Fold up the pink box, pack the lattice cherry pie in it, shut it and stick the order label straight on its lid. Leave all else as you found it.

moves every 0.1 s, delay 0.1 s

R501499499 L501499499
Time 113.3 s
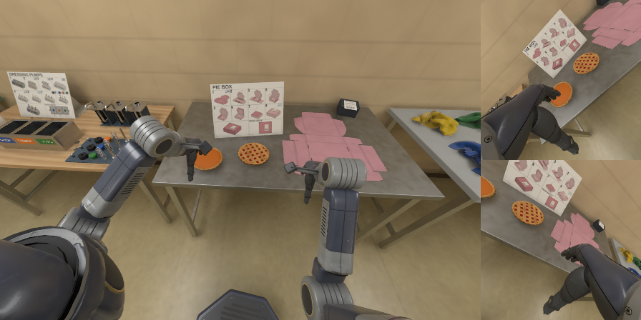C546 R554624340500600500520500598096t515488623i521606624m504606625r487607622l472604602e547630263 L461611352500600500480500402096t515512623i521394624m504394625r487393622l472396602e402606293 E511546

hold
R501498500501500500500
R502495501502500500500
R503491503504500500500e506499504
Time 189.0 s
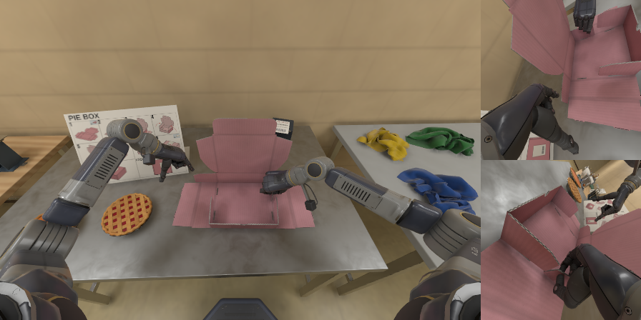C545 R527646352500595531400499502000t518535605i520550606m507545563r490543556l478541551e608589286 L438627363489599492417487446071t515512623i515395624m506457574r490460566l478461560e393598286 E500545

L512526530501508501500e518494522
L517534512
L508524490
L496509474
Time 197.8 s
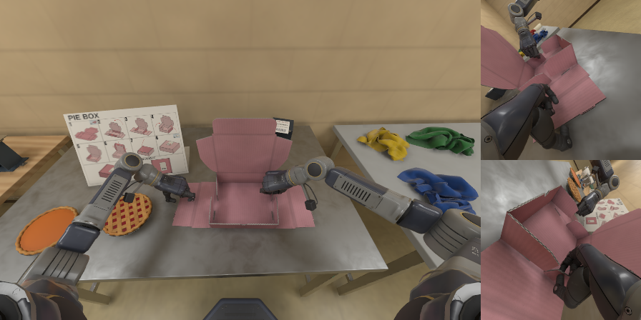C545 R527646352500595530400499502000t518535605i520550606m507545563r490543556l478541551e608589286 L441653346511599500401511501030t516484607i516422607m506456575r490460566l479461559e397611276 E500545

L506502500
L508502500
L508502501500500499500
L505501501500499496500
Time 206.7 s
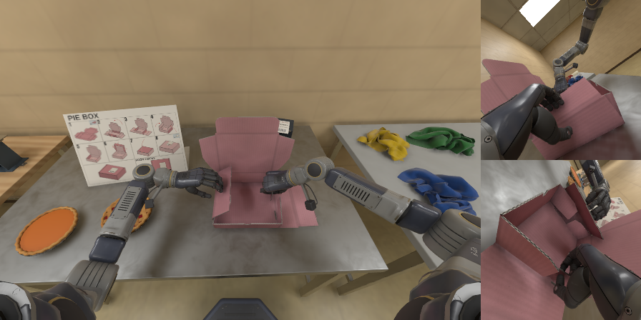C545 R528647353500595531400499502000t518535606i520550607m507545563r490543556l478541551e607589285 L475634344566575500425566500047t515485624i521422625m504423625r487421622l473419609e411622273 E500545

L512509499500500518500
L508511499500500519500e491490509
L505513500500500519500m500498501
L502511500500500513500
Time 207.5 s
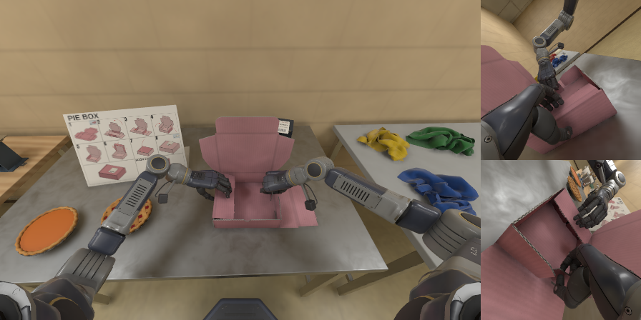C545 R527647353500595531400499502000t517535606i519550607m507545563r490543556l478541551e607589285 L478639344540592501408540500050t515485624i521421625m504419626r487421622l473419609e408618277 E500545

Rt503521488i504482486 Lt500497500m500501500r500503500l500502500
Rt503525484i505479482 L501504500500500507500t500489500r500511500l500511500
Rt504525483 L504508500500500515500t500488500r500512500l500512500
R500506499 L503510500499500517500t500493500r500505500l500511500
R500506499499501499500 L501512500499500516500t500495499i500504500m501502499r500498500l500496500
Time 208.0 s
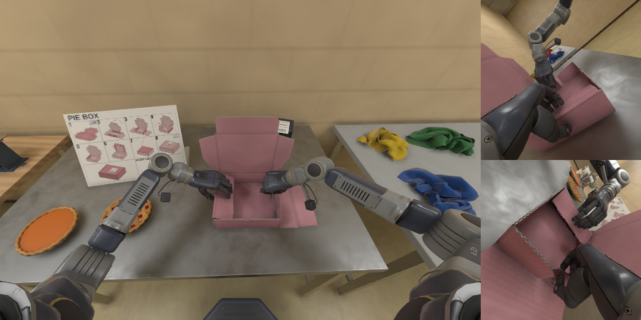C545 R528647353500595531400499502000t518536606i520550607m507545563r490543556l478541551e607589285 L478641344530595501405530500044t515480625i521422625m503420626r487428622l472429609e407617280 E500545

L500512500500500515500
L499509499500500514500t500494498i500505499m500504499r500502500l500495500
R500506499500499500500 L498508499500500513500t500495499r500502499e497488513
L497508500500499513500m500503500r500502499l500501500
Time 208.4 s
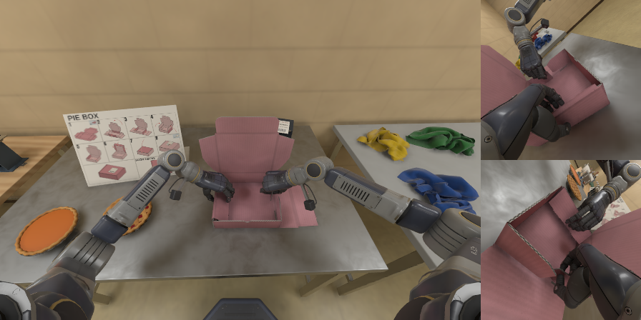C545 R527646353501595530400500504000t518536606i520550607m507545563r490543556l478541551e607588285 L478645344509600501400509500038t515476624i521424625m504422625r487426622l472426609e406613285 E500545

L497507500499499512500t501496500i500503500r500502500l500501500
Ri506478481 L496506499499500510500i500503500m500502500l500502500
L496506500t500497500i500504500m500502500
L496506501t500497499i500504500m500502500l500502500
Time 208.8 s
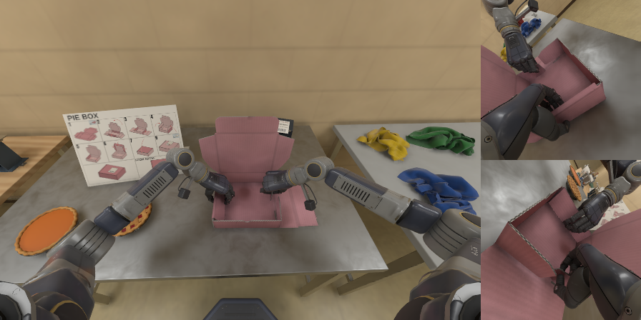C545 R527646352500595531400499503000t518536606i519550607m507545563r490543556l478541551e607589285 L476647344491600500400491500030t516472623i521427625m504426625r487428622l472427609e406608290 E500545

L496504501500500500500t500497499i500504500m500502500l500502500
L497502501m500502500
Lt500498500i500504500r500501500l501502500
Lt500497500m500502500
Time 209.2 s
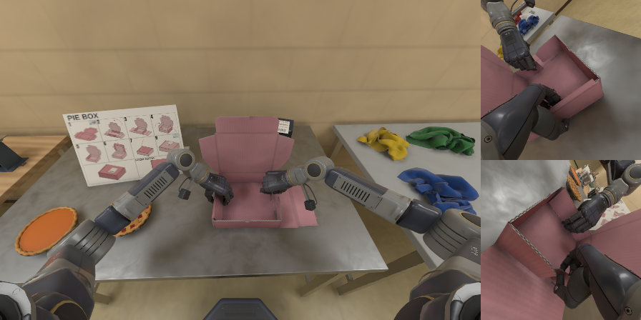C545 R527646353501595531400500503000t518536606i519550607m507545563r490543556l478541551e607589285 L476649344492600500400492500026t516469623i521429625m504428625r487429622l472429609e406608289 E500545

Lt500496499i500505499m500502500r500501500
Lt500494499i499506499m500503500r500501500l500501500
L498500500500500499500t500494499i499507499m500503500r500502500l500502500
L498500500500500498500t500493498m500503499
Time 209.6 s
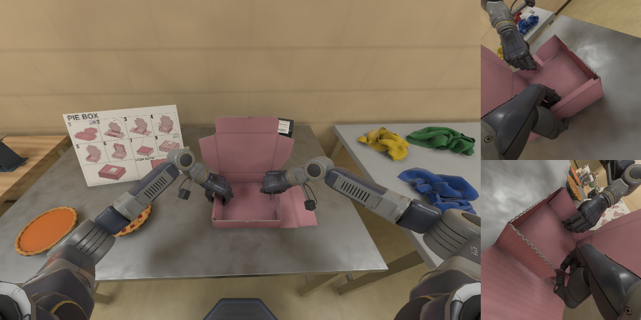C545 R527646353501595531400500503000t518536606i519550607m507545563r490543556l478541551e607589285 L476649344491600500400491500022t516467623i521430625m504429625r487430622l473431609e406608289 E500545

Lt500492498i500508499m500504499r500502500l500502500
L499500500500500498500t501491497i500508498m500504499r500502500l500502500
L499500500t501490497i500508498
R501506499 L499500500501500495500t501489497i500509498m500503500r500502499l500502500
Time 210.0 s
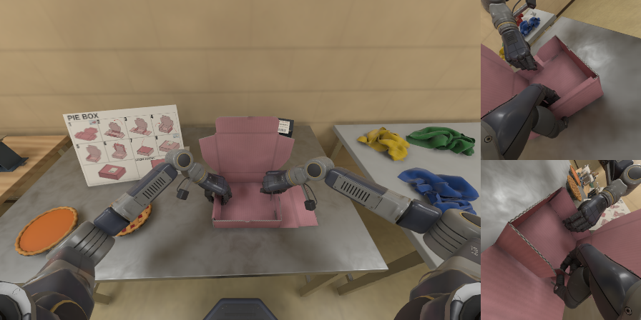C545 R527646353501595531400500503000t518536606i519550607m507545563r490543556l478541551e607589285 L475649344494600500400494500016t516464622i521434625m504433624r487433622l473433609e406609288 E500545

R503506499 L499500500501499491500t501489497m500503500r500502499
R504506499 L499500499500500490500t501488496i499509498m500504499
R505506499 L498501499500500489500t501486495i499510497m500505499l500502500
R505506499 L499502499500500489500t500486495i499510497m500504499
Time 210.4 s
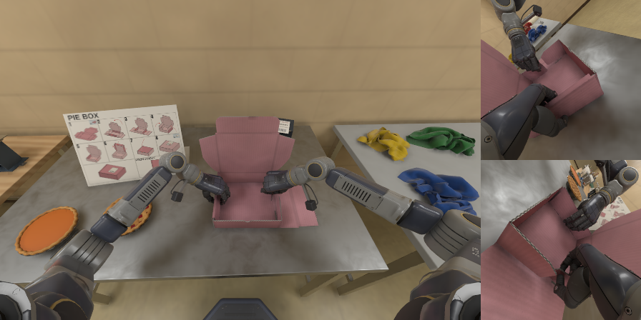C545 R528646352501595531400500503000t517536606i519550607m507545563r490543556l478541551e608589284 L475649344507600501400507500009t516460622i521437625m504436624r487435621l472435609e406614282 E500545

R505506499 L500501500500500489500t501486494i500509497m500504499r500501500l500502500
R506506499 L501501499499501489500t501486494i500509497l500502500
R506506499 L501502499500500490500t501485494i500510497m500504499l500503499
L501501499500500493500t501484493r500501500
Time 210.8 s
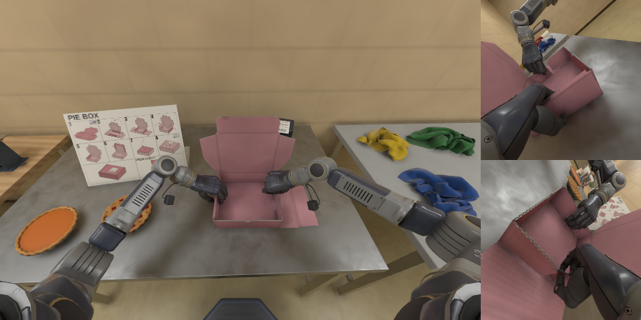C545 R530646352500595531400499503000t517536606i519550607m507545563r490543556l478541551e609589283 L474649344523597500403523500005t516459621i521440624m504439624r487436621l472436610e407617278 E500545

R503506500 Lt502482492l501503499
Lt502481491i499510496r500502500l501502500
Lt502480491i499511496
Lt502479491r500502500
L502501500500499503500t502479490i499512495m500504498
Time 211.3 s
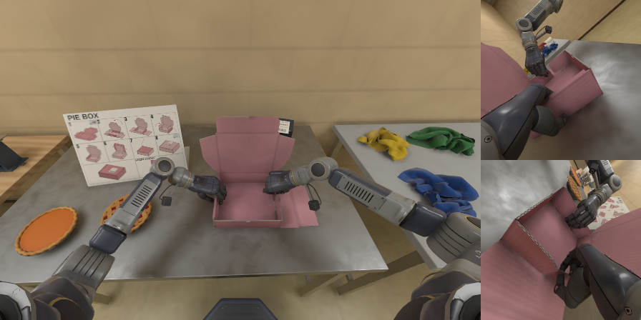C545 R530646352500595530400499503000t517536606i519550607m507545563r490543556l478541551e609589283 L474649344526597500403526501004t516459621i521440624m504439624r487437621l473435609e407617278 E500545

L504500500500499510500r500502500e496491509
L505499499500498514500t501483492i500511496m500503498e495487514
L505499499500499515500t501486494i500509497m501502499
L505499499500499515500t501487495i500508497l500501500
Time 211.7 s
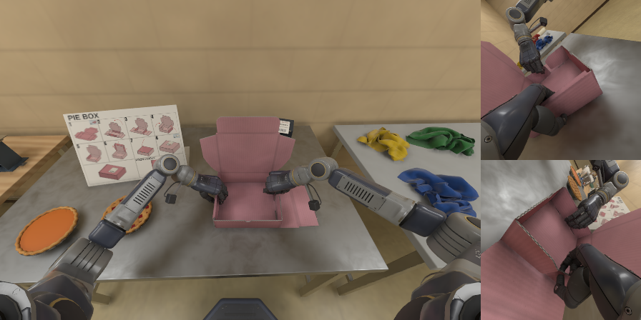C545 R530646352500595530400499503000t517536606i519550607m507545563r490543556l478541551e609589283 L475649344510600501400510500004t516458621i521440624m504439624r487438621l473437609e405612284 E500545

L505499499500499515500
L504499499500500511500m500503500
Li500507498m500502500l500501500
hold
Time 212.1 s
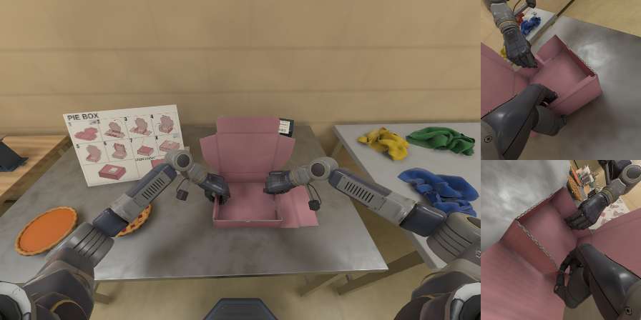C545 R530646352500595530400499503000t517536606i519550607m507545563r490543556l478541551e609589283 L475649344492600501400492500005t516460622i521440624m505439624r487439621l473438609e406609288 E500545

Lt500488496i500506499m500501500
Lt500487495
Lt502474487i499513495m500505498r501502499l500501500
L501500499499500499500t505463478i499520491m500509496r501504499l500502500
L501500499499500498500t505463477
L501500500500500497500t505463477i499521491m500509496l500502500
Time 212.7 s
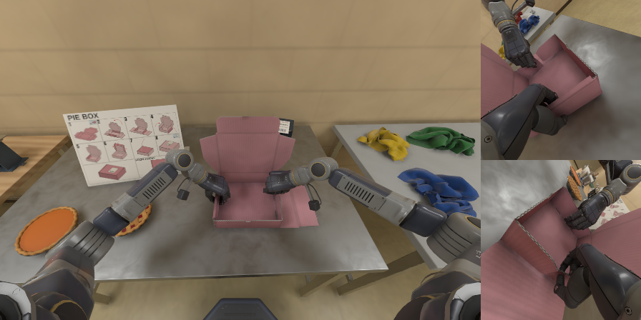C545 R530646352500595530400499503000t517536606i519550607m507545563r490543556l478541551e609589283 L475649344492600500400492500004t516459622i521441624m504440624r488440620l473440609e406609288 E500545

L500501500500500495500l500502499
L499501500500500492500r500504499
L499501499500500490500
L499502499500500490500
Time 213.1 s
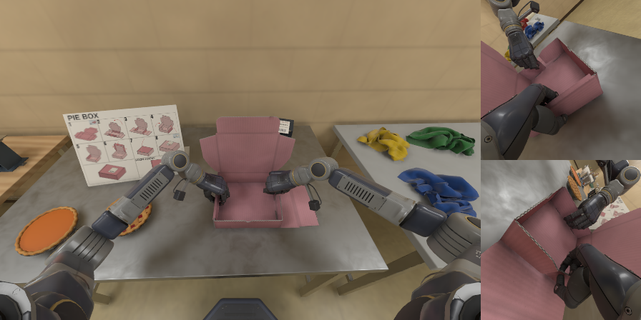C545 R530646352500595530400499503000t517536606i519550607m507545563r490543556l478541551e609589283 L475649344501600500400501500003t517459622i524441625m504440624r488440621l473440609e406611286 E500545

L499502499500500490500
L499502499500500490500
L499502499500500490500
L499503499500500490500t504465478r500506498l501504499
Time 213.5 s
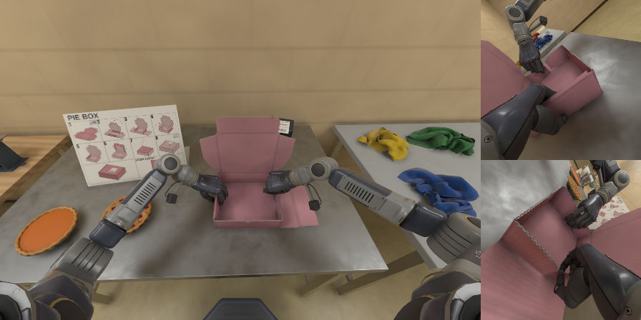C545 R530646352500595530400499503000t517536606i519550607m507545563r490543556l478541551e609589283 L475649344518598500402518500003t517458622i524441625m504440624r488439621l473438609e407616280 E500545

L500503500500499493500
L500502500
hold
hold
R501504499t502516491i503486490 L502502499500501502500t503465479i495522489l501504499e498496504
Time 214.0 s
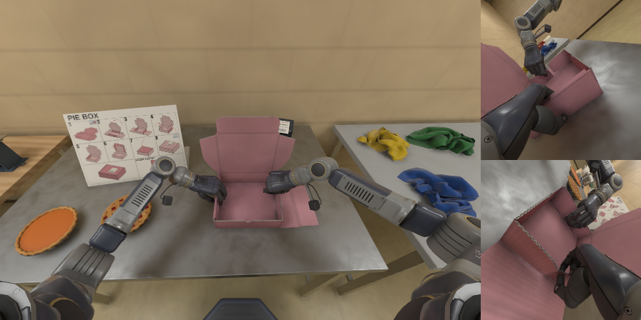C545 R530646352500595530400499503000t517536606i519550607m507545563r490543556l478541551e608589283 L474649344524597500403524501003t517458622i524440625m504440624r487440621l473437609e407617279 E500545

R501503499t500503499i500497499 L503501499500503507500
R501501499t500499500i500501500 L504501499500504509500
R501500499t500497500i500502501 L504501498501504510500i490524489r501506498
R501498500t500496500i499504501 L504501497501505510500
